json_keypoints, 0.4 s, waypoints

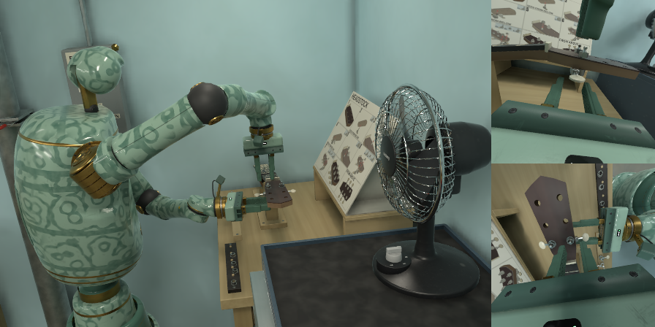R 530 -134 238, 1 0 -100, -98 22 -1, 26. L 527 -134 148, 93 -36 2, -36 -93 0, 36. Base. Camera 123 -1350 735, 26 91 -33, 95 -30 -9
{"right": {"points": [529.0, -133.6, 357.9, 552.3, -139.1, 238.0, 507.0, -129.0, 237.7]}, "left": {"points": [414.6, -91.0, 145.7, 516.5, -160.2, 148.1, 536.6, -107.9, 148.3]}, "base": [0.0, 0.0, 0.000]}

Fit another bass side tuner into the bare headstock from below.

{"right": {"points": [497.0, -95.5, 360.3, 525.6, -75.2, 243.2, 486.9, -100.5, 238.5]}, "left": {"points": [345.7, -61.4, 117.6, 454.3, -119.6, 119.6, 468.9, -65.5, 119.9]}}
